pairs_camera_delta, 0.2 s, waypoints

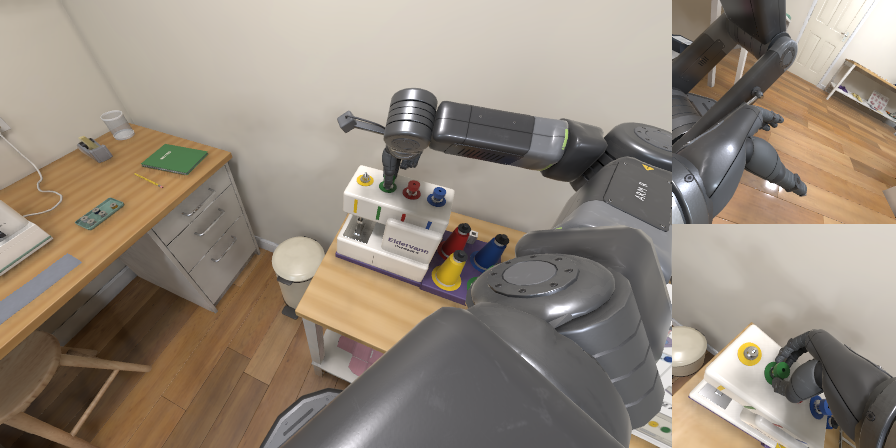R 123 -105 612, -1 65 76, 28 -73 63, 23, tips 15 28 124, 25 66 126, 6 66 126, -10 43 56, -22 42 51. L -227 832 444, 11 97 -21, -99 10 -6, 96, tips 15 12 123, 21 -106 124, 4 -106 125, -13 -107 122, -28 -104 102. Base. Head -37 49. Camera 1419, 1 -65 -76

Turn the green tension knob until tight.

R: position x=+1 y=+1 z=+1 rotation rx=+0.2 ry=-14.4 rz=-16.8 grip=+6 thumb thumb_x=+0 thumb_y=-4 thumb_z=+0 index index_x=+0 index_y=+3 index_z=-1 middle middle_x=+0 middle_y=+4 middle_z=-1 ring ring_x=+0 ring_y=-1 ring_z=+1 little little_x=+0 little_y=+0 little_z=+0 | L: position x=+0 y=+0 z=+0 | base forward=+0 left=+0 turn_left=+0.0
